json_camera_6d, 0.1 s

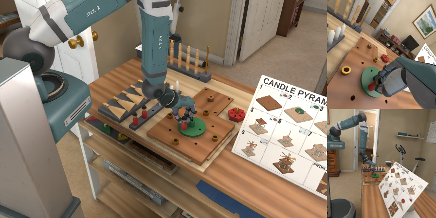R 78 39 1148, 8 75 66, 89 -35 30, 8, tips 16 33 124, 24 56 125, 6 56 125. Base. Camera 843, -1 -78 -63
{"arm": {"position": [0.078, 0.039, 1.148], "rotation": [-0.453, -0.560, 0.694, 0.888, -0.353, 0.295], "gripper": 0.008, "thumb": [0.016, 0.033, 0.124], "index": [0.024, 0.056, 0.125], "middle": [0.006, 0.056, 0.125]}, "base": [0.000, 0.000, 0.000]}

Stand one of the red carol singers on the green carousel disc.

{"arm": {"position": [0.077, 0.037, 1.151], "rotation": [-0.459, -0.559, 0.691, 0.885, -0.356, 0.300], "gripper": 0.000, "thumb": [0.017, 0.041, 0.122], "index": [0.023, 0.051, 0.124], "middle": [0.007, 0.053, 0.124]}, "base": [0.000, 0.000, 0.000]}
